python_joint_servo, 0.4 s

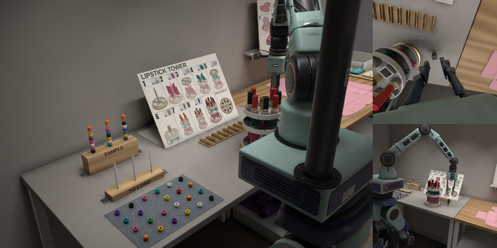R joints 41 43 -7 93 7 45 -79, 402 -386 880, -1 2 -100, 46 -89 -2, 34. Torso joints 372. Base. Camera -368 711 1408, 69 -58 -43, -65 -76 -3
arm.servo_j([0.721, 0.755, -0.121, 1.617, 0.126, 0.792, -1.378])
arm.gripper.move(0.034)
torso.move(0.372)
base.move(0.000, 0.000, 0.000)

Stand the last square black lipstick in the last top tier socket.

arm.servo_j([0.725, 0.817, -0.113, 1.622, 0.133, 0.716, -1.373])
